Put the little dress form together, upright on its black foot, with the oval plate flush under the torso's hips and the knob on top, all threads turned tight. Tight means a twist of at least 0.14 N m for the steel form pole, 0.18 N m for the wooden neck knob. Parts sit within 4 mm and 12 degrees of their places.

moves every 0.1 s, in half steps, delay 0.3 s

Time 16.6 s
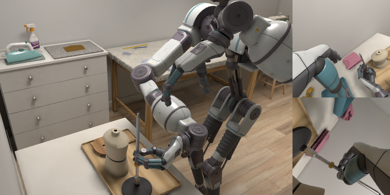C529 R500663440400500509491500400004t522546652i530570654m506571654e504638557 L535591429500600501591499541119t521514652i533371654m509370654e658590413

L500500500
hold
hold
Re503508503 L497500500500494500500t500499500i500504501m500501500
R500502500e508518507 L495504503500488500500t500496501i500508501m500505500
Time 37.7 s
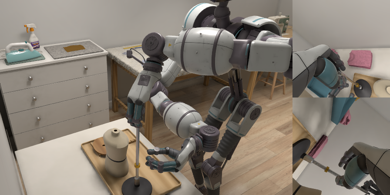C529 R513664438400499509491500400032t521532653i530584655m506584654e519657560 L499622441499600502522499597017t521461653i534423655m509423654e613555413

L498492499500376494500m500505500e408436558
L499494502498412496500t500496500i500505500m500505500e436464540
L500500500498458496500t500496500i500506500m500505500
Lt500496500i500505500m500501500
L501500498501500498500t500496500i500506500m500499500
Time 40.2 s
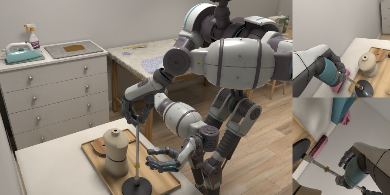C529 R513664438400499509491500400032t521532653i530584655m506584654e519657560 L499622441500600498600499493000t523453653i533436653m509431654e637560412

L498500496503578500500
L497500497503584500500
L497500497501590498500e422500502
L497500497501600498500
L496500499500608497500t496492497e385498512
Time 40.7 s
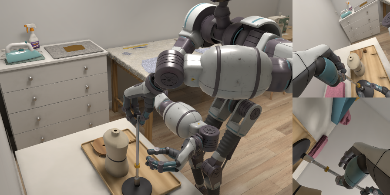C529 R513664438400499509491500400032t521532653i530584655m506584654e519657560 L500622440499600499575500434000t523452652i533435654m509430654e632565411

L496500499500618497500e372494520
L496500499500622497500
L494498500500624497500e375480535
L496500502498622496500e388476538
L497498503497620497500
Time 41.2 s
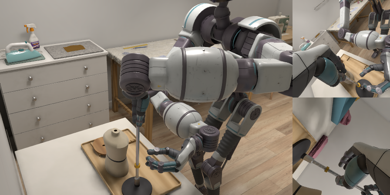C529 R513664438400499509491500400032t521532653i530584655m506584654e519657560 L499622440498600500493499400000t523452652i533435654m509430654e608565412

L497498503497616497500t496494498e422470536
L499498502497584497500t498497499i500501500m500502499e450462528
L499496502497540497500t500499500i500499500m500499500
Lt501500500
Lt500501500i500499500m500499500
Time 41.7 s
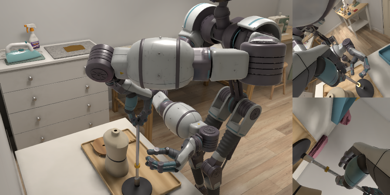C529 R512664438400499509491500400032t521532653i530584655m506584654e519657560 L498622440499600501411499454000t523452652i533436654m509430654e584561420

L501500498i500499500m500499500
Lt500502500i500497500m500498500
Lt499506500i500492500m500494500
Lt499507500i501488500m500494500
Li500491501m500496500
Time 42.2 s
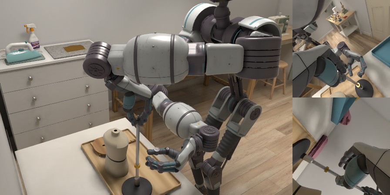C529 R512664438400499509491500400032t521532653i530584655m506584654e519657560 L498622440500600500408500462003t523454653i533434654m509428655e581558422

L500500500t499502501i500496501m500499500
Lm500501500
L500500500500498500500
L500500500500466500500e511482499
L501500498500418500500e535476490
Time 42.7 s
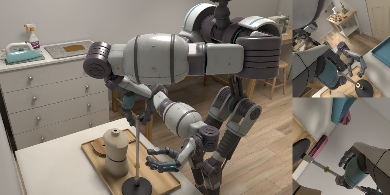C529 R513664438400499509491500400032t521532653i530584655m506584654e519657560 L498622440500600500408500462018t522461653i534423655m509422655e581558422

L503498497500386500500
L504500495503378500500
L504498495504378501500
L504498498503374503500e621514464
L503498503502376501500
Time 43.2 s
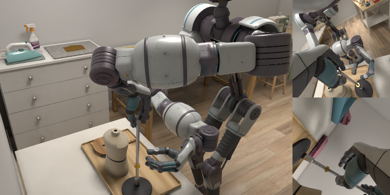C529 R512664439400499509491500400032t521532653i530584655m506584654e519657560 L498622440500600499442499418017t521461654i534423655m509423655e587555420

Re500496500 L503496505503380503500e629502479
Re506506502 L502500504503388503500
L502498501505400504500
L500498503502412504500e584498498
L500500503502420504500
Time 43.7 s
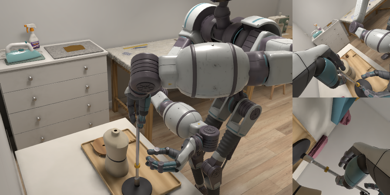C529 R513664438400499509491500400032t521532653i530584655m506584654e519657560 L499622440502600499542498409017t521461654i534423655m509423655e615558413

L499498504500428503500e554512499
L499498504502434501500e541528495
L499500504502436501500
L499498502500436503500
L500502503499438502500
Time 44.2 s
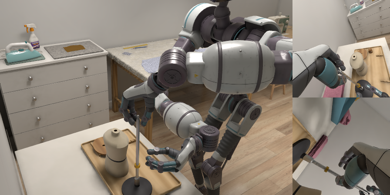C529 R513664438400499509491500400032t521532653i530584655m506584654e519657560 L499622440501600500591499459017t521461654i534423655m509423655e634558412

L499498504498438499500e498502499
L499498504498438499500
L499502502498432499500e474512496
L497500500498422499500e457514495
L499502502498412499500
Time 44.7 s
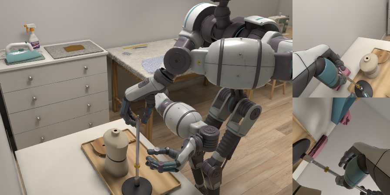C529 R513664438400499509491500400032t521532653i530584655m506584654e519657560 L499622441501600500599499513017t521461654i534423655m509423655e637560412

L496500502498402499500
L496502505497396497500e393458514
L495500503498388496500
L494498500498380496500e366454530
L494498500498376496500e364456539
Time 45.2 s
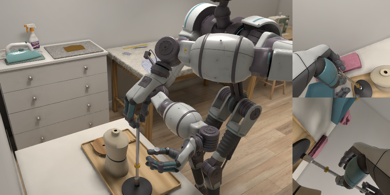C529 R513664438400499509491500400032t521532653i530584655m506584654e519657560 L499622441499600501564499577017t521461654i534423655m509423655e626561411

Re501500498 L496498502498374493500e371432552
L499500502500374494500t500495500i500504500m500503500e383426560
L498496499500374494500t500493500i500506500m500505500e398426563
L498496499500396494500i500506500m500505500e425440554
L498496499498440496500t500494500i500506500m500506500
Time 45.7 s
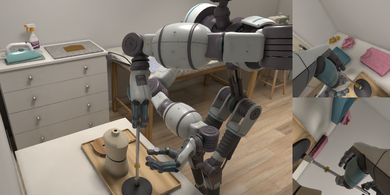C529 R513664438400499509491500400032t521532653i530584655m506584654e519658560 L498622441499600501466498594017t521461654i534423655m509423655e596550419

L500496500500480497500t500494500i500506500m500501500
Lt500496500m500503499
Lt500495498i499502499m499504498
L500500500500506500500t500493496i499501498m499506497
L500502500500544500500t500495497m499505498e520490496
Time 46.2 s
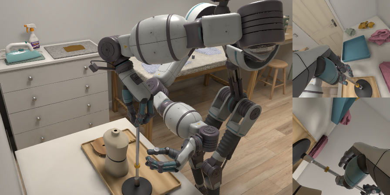C529 R513664438400499509491500400032t521532653i530584655m506584654e520657560 L498622440500600500419500559003t522453654i534433655m510427656e581538428

L502500501500590500500
L505498504499618502500t500494498e580492471
L505500504500626503500t499493498e602498464
L504500501500626503500t498492498i500501500
L504500501500626503500t497491497i500503499m500504498e634532454
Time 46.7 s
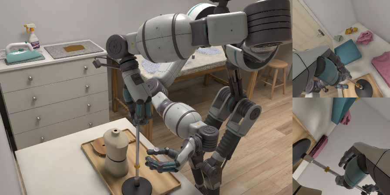C529 R512664439400499509491500400032t521532653i530584655m506584654e519658560 L498622441501600500449500586000t523452653i533434653m508429655e585537427

L506500500502620504500t497490497
L504500498502614504500i499503499m500505498e632556463
L504500495502604504500
L503500497502594504500t496491497e596556480
L501500496502588504500
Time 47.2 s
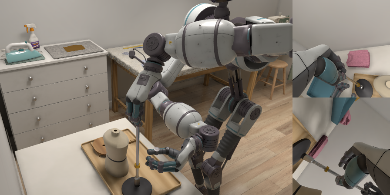C529 R513664439400499509491500400032t521532653i530584655m506584654e519658560 L499622442502600500551499586000t524450653i533435653m508429655e613542418

L500500494503582505500
L501500493505576504500e545550491
L501500493503572503500
L500500494502570501500e512542492
L498500493502570501500t495491497e498548490
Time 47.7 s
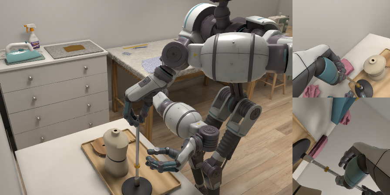C529 R513664438400499509491500400032t521532653i530584655m506584654e519658560 L500622441501600499597500524000t524450653i533435653m508429655e635554413

L498500493503570500500
L501500493503572500500
L500500494503576500500
L497500495503580500500t494492497i500503499
L495500496503584500500
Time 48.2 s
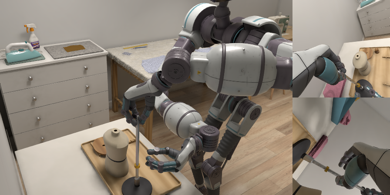C529 R513664438400499509491500400032t521532653i530584655m506584654e519657560 L500622441500600498593499463000t524450653i533435653m508429655e637565411

L495500496501594498500e411502502
L495500496501604498500e393496508
L494500498500614497500
L493498499500622497500e369492524
L494500500500624497500e369478533
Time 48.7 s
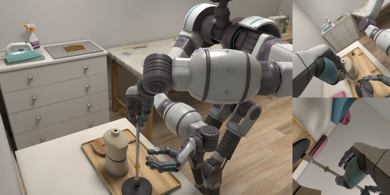C529 R513664438400499509491500400032t521532653i530584655m506584654e519658560 L500622440499600499543500410000t523450653i533435653m509428655e623567410

L496500502498622496500e378472538
L497500503497618497500
L497500503497612497500e414488532
L496498502497602497500t497494497m500504498e437460533
L499498502497566497500t499498499i500501500m500501499e459454526
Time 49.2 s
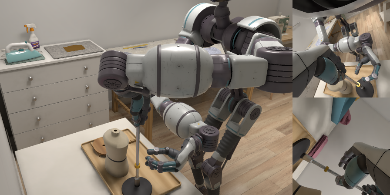C529 R512664438400499509491500400032t521532653i530584655m506584654e519657560 L499622439498600501444500417000t522450653i533436653m509428655e594564416

L500498503497528497500t501500500i500499500m500499500
Lt500501500i500499500
Li500498500m500499500
Lt499501500i500498500m500498500
Lt500502500i500496500m500496500
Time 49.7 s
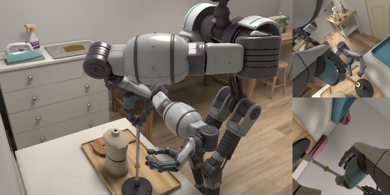C529 R512664439400499509491500400032t521532653i530584655m506584654e519657560 L498622440499600500407500462000t522452653i533436653m508428655e581558422

Lt500508500i500492501m500493500
Lt500509500i500491501
Lt500506500m500498499
Li500496501m501502500
hold
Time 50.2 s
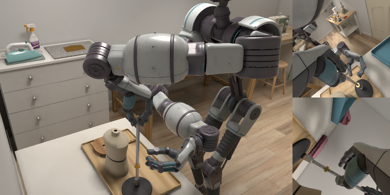C529 R513664438400499509491500400032t521532653i530584655m506584654e519657560 L498622440500600500408500462011t522457653i533429654m508422655e581558422

Lm500502500
hold
L500500500500492500500e503496500
L501500498500452500500e518478497
L503500497500406500500
L505498497500382500500
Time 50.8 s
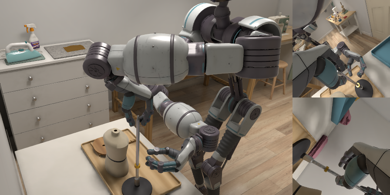C529 R512664438400499509491500400032t521532653i530584655m506584654e519657560 L498622440500600500408500462017t522461653i533423655m509423655e581558422

L507500498503378500500e595518463
R501500498 L505500497504376501500
L503498500503374503500e627508466
L503498503503376503500
L502496504503382503500e628504480
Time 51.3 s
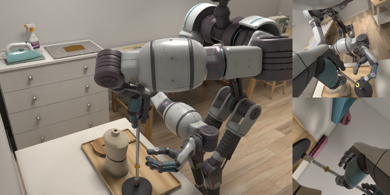C529 R512664438400499509491500400032t521532653i530584655m506584654e519657560 L499622439501600498456499410017t522461653i533423655m509423655e593557418

L503496503503392503500
L500496503502404504500e595496497
L500504503502414504500
L499502504502422504500
L499494504502430504500e551512499
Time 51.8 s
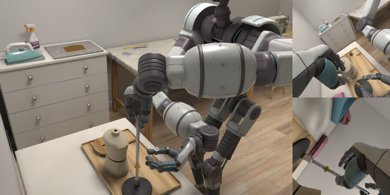C529 R512663438400499509491500400032t521532653i530584655m506584654e519656560 L500622440502600499555498416017t522461653i533423655m509423655e622558412

L502498504502436501500e538528496
L500500503500438500500
L499500502500436500500
L497500503499436502500
L497500503499438502500
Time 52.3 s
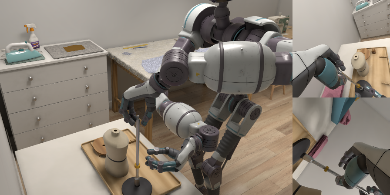C529 R512664438400499509491500400032t521532653i530584655m506584654e519658560 L500622441501600500595499468017t522461653i533424655m509423655e636560411

L499500504498438499500e486500498
L500500503498430499500e470516495
L499500502498418499500e451514495
L497500500498408499500
L496500502498400499500
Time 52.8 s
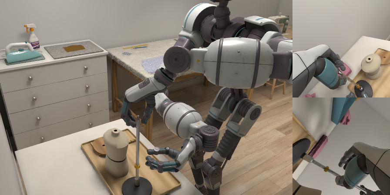C529 R512664438400499509491500400032t521532653i530584655m506584654e519657560 L499622441500600501598500522017t522461653i533424655m509423655e637560412

L495500503497394497500e388460514
L495500503498386496500e373456522
L494498500498380496500e364454533
L496502499500376494500e366450543
L496498499498374493500i500501500m500501500e371432555
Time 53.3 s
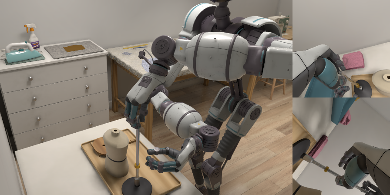C529 R513664438400499509491500400032t521532653i530584655m506584654e519657560 L499622441499600501552499585017t522461653i533424655m509423655e619559412

L497496500498372493500t500496500i500505500m500504500e387424561
L499494502500374494500m500505500e401430563
L500498500498408496500t499496500i500506500m500505500e436448547
L498494499500456497500t499496500i500506500m500505500
Lt500496500i500506500m500502500
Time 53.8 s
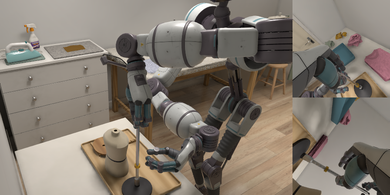C529 R512664438400499509491500400032t521532653i530584655m506584654e519657560 L498622440499600501450498587016t522460653i533425655m509424655e590545422

Lt500496500i500506499m500500499
Lt500496500
L500500500500514500500t500498499i500501499m500503499
L500502500500558500500t501495498i500502499m500505499e529492491
L502502501499600502500t501494497i499502499m500506498
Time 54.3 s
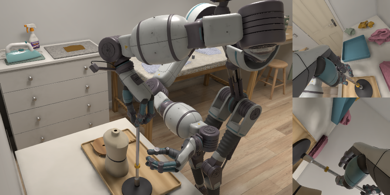C529 R513664438400499509491500400032t521532653i530584655m506584654e519657560 L498622440500600500420500560003t521455653i533434655m509429655e582538428

L503500503499622502500t501493497i499503499e583492471
L504500501499626502500t499492497
L502500501500626503500t498491498i499503499m500504499e620518458
L502500501500624503500i499504499e633536456
L503500500502620504500e633546462
